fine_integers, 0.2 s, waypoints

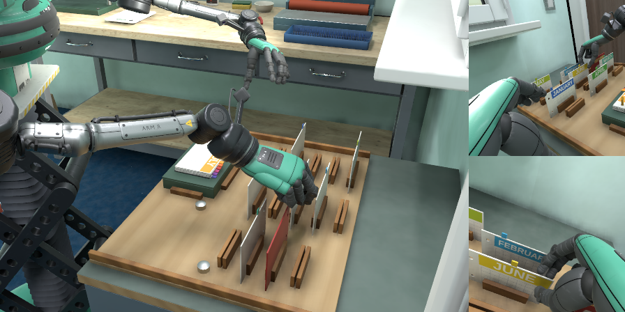R 592 -302 85, 29 24 -93, 88 -45 16, 15, tips 15 32 124, 24 62 125, 6 62 125, -10 41 66, -21 39 60. L 573 129 137, -14 -61 -78, -55 71 -45, 96, tips 15 12 123, 21 -106 124, 4 -106 125, -13 -107 122, -28 -104 102. Base. Camera 446 -974 580, 5 86 -52, 100 -6 0
59239,-30199,8537,-25668,-16260,-5876,1488,1458,3201,12444,2405,6179,12506,604,6200,12471,-1021,4053,6628,-2121,3940,5977,57340,12855,13651,7145,-26029,8317,9600,1509,1201,12308,2107,-10569,12422,399,-10624,12529,-1252,-10687,12156,-2813,-10440,10220,0,0,0

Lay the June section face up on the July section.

59261,-30176,8544,-25678,-16253,-5879,1373,1456,3344,12445,2405,6078,12504,603,6101,12469,-1026,4050,6559,-2169,3955,5916,57316,12855,13671,7142,-26033,8319,9600,1509,1201,12308,2107,-10569,12422,399,-10624,12529,-1252,-10687,12155,-2814,-10440,10220,2,1,0
